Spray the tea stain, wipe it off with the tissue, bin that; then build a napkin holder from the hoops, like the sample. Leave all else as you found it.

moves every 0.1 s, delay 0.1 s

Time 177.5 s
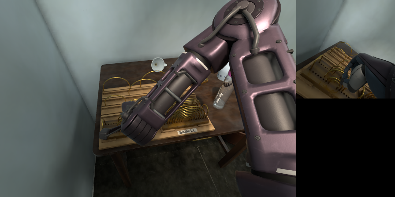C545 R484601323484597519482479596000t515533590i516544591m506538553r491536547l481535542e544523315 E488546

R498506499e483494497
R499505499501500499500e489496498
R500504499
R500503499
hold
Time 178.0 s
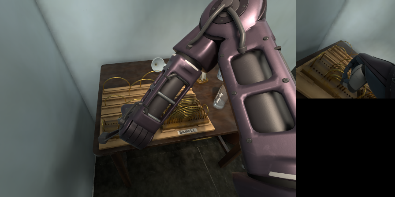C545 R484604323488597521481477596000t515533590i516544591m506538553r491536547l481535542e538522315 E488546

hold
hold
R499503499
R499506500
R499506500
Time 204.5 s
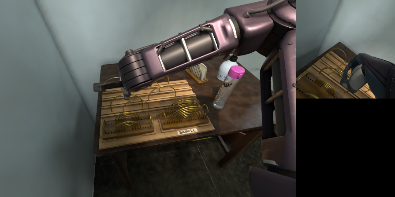C545 R484584333487599507481491598000t515532590i516543591m506537552r492535547l482535543e560519311 E488546

R498529498
R500518499
R499510499
R499504499
hold
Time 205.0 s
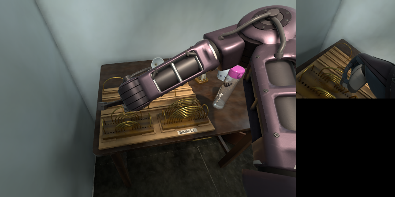C545 R483595332487599506481491598000t515532590i516543591m506537552r492535547l482535543e555528316 E488546

hold
hold
R499505501500500498500
R498509502499501497500
R498509501
R498506500500500499500
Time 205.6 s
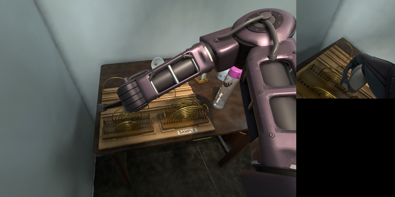C545 R482598333489599505482493598000t515532590i516543591m506537552r492535547l482535543e554529316 E488546

R499504499
R499503499
Rt502510495r500501499
hold
hold
R499502499
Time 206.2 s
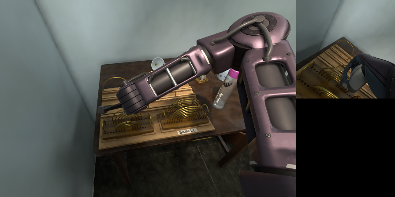C545 R482600333490599505481493598000t515532590i516543591m506537552r492536547l482535542e553530317 E488546

R499505499e499501501
R500506499e498501501
R499504499t502508496i502492495
Rt501503499i501497499
Rt500499500i500501500
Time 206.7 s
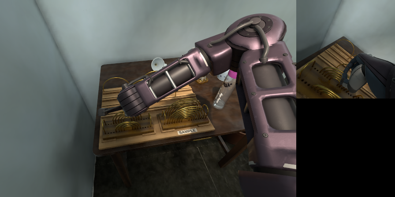C545 R482602333490599505481493598000t515532590i516543591m506537552r492536547l482535542e552531317 E488546

Rt500497500i500503500
Rt500495500i499505500
Rt500493500i499509500m500499504r500499503l501498502
Rt500495500m500499505l500499504
Rt499499500i499504500r500498506
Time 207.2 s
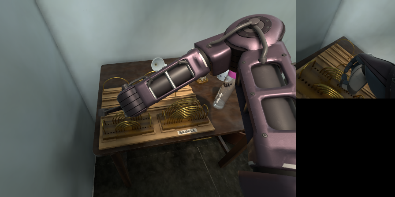C545 R482602333490599505481493598002t515528590i516548591m506537553r492536547l482534543e552531317 E488546

R500498499t500499500i500503500m500500505r500499503l500499505
R500490500i500502500m500500505
R501481503r500500502l501499503
R506481515500500501500m500500503
R512487528500500502500
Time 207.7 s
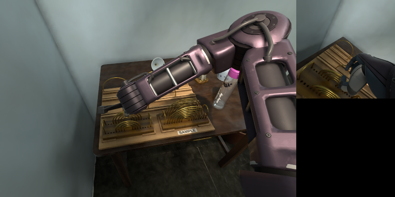C545 R483599334490599505481493598008t515525590i515554592m506536561r492534552l482532549e553529316 E488546

R516494536501500502500r500500502e522502495
R515499536501500502500e518503496
R509507523
R503514509
R500514500
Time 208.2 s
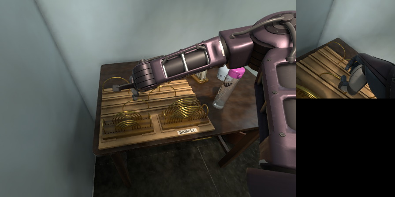C545 R489596349486599506481492598008t515525590i515555592m506536562r492534555l482532550e562530315 E488546

R499509499
hold
R500501499
hold
hold
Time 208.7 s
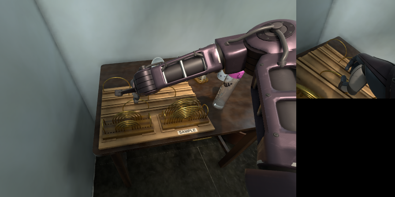C545 R489600349486599506481491598008t515525590i515555592m506536562r492534555l482532550e562533316 E488546

hold
R500504500
R501509500
R501509500
R500506499t500505500i500495500
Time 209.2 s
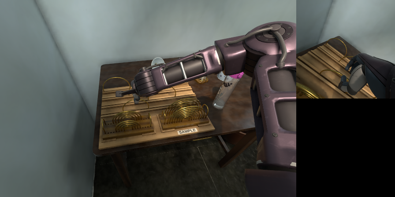C545 R490602350486599506481491598008t515525590i515555592m506536562r492534555l482532550e562534316 E488546

hold
R499501499i500495500
Ri501495500
Ri501495500
Rt500501500i501495500
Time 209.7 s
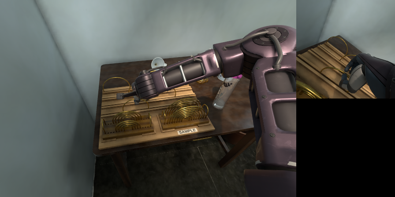C545 R490604350486599506481491598001t515529590i515549592m506536562r492534555l482532550e562536316 E488546

Rt500503501i501495500
Rt500503500
Rt500499500i500499500
Rt500504497i500496496m500500499r500500499
Rt501508495i501492494m500500497r500500498l500500498
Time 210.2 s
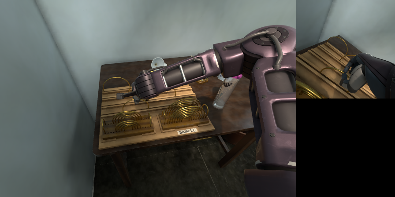C545 R490604350486599506481491598000t515531591i517544593m506536562r492534555l482532550e562535316 E488546

R499498499t501512493i502490492
R499495499t502510495i502491495m500500497r500500498l501500498
R499483499t502510495i502490495m500500497r500500498l501501498
R499470498i502490494r500500498e504479493
R498457493t502511494m500500497r500500498l500500498e504471489
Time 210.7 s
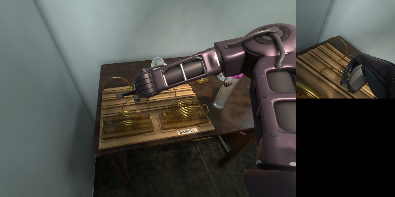C545 R490601350486599506482491598000t515532590i516543591m506536559r492534552l483533547e562534316 E488546

R496450485i502490493r500500498l500500498e504467486
R493455470e501470486
R490466456m500500498r500500498l500500498e496473488
R488478448e489475490
R488489449e481471489
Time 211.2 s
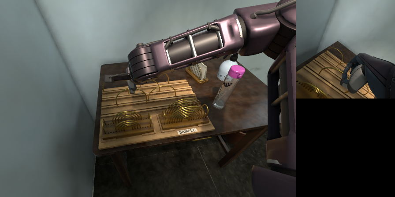C545 R487580339486599506482491598000t515532590i516542591m506536556r492534550l482533545e563519310 E488546

R491515462t502512494m500501498r500501499l500501499e477487498
R494539479e478510511
R497545492e483523517
R499534498e489521514
R500520499r499501499l500501500e494513508
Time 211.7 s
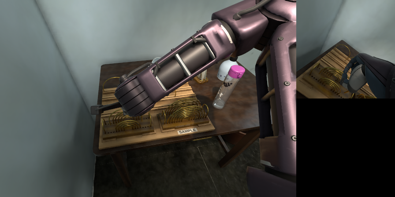C545 R484589323487599506482491598000t515532590i516543592m506537553r492535548l482534543e553517311 E488546

R499511499
R499504499
R499501500
hold
R499500499
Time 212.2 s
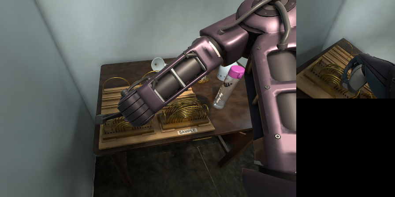C545 R484595323486599506481491598000t515532590i516543592m506537553r491535547l482535543e551521314 E488546

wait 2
R499502500500500498500
R500505500499499497500
R499506500
R499506499
R499505499
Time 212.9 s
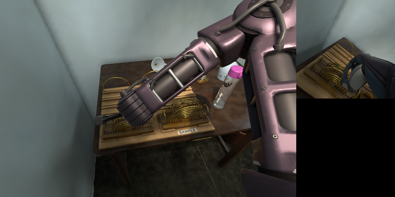C545 R484597323489599505481493598000t515532590i516543592m506537553r491535547l482535543e551522314 E488546

R499504499
R499503499
R499503499
hold
hold
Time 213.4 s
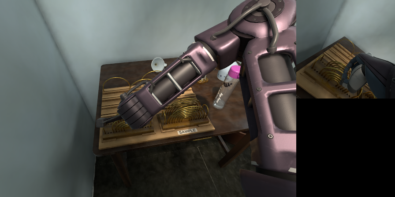C545 R484599323489599505480493598000t515532590i516543592m506537553r491535547l482535543e550524315 E488546

hold
R500502499
R500505499
R500506500
R499505500t501509495i501492495
Rt500503498i500497498
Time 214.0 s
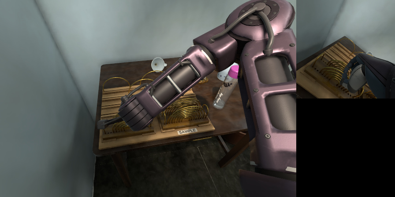C545 R484601323489599505480493598000t515532590i516543592m506537553r491535547l482535543e550525315 E488546

Rt500499500i500501500
Rt500497500i499503500
Rt500495500i500505500
Rt500492500i499510500m500499504r500500501l500500501
Rt500495500i499508500m500499506r500499505l500498504
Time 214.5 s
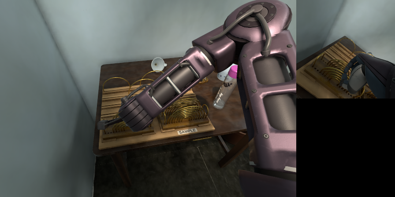C545 R484602323489599505480493598000t515530590i516545592m506537553r491535547l482535543e549526316 E488546

Rt500499500i499505500m500499507r500500504l500499503
R500498499t500500501i499503500m500500505r500499503
R501488501m499500504r500498503l501499502
R504479505t500499500i500501500r500498503l501499503
R514481518e525487490
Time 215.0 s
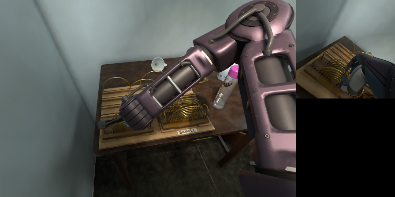C545 R485600324489599505480493598007t514525591i515554592m506536561r491534552l482533547e550525315 E488546

R525488531e536495489
R531494539501501501500r500501501l500500501e541502490
R532495540e542512491
R532495540r500501501e539518492
R532496540e536520492
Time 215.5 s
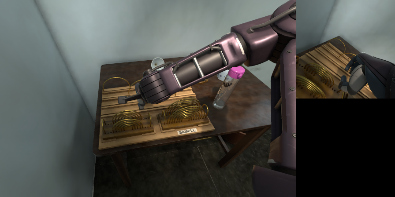C545 R496594339488599506481492598008t514525590i515554592m505536562r491533555l482533550e567523310 E488546

R532496540501500501500e531519491
R532496540
R532496540
R529497538e514514496
R521506526
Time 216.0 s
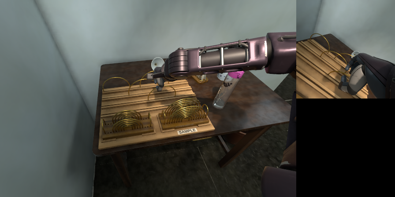C545 R513592360487599506481492598008t514525590i515554592m505536562r491534555l482533550e582531306 E488546

R511515513
R503514504
R499509500
R499504499
R499502499
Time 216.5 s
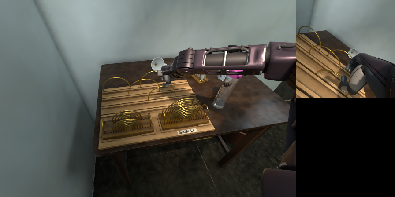C545 R519597368487599506481491598008t514525590i515554592m505536562r491534555l482533550e584537307 E488546

hold
hold
hold
hold
R500505498500501501500
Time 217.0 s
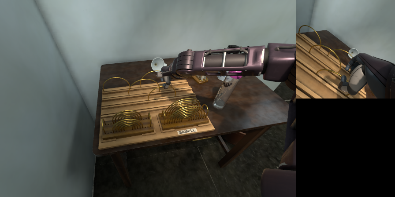C545 R519598368487599506481491598008t514525590i515554592m505536562r491534555l482533550e584537307 E488546

R500509498
R500508499
R499505500t500505500i500495500
hold
R499501499t500504500i500495500
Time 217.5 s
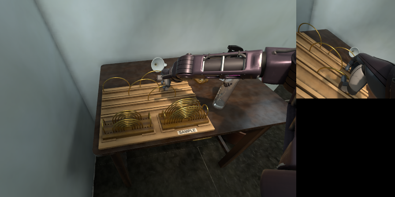C545 R519601368486599506482491598007t514525590i515554592m505536562r491534555l482533550e584539307 E488546

Ri501495500
Ri501495500
Rt500502500i501495500
Rt500503500i500495499
Rt500504500i500496499
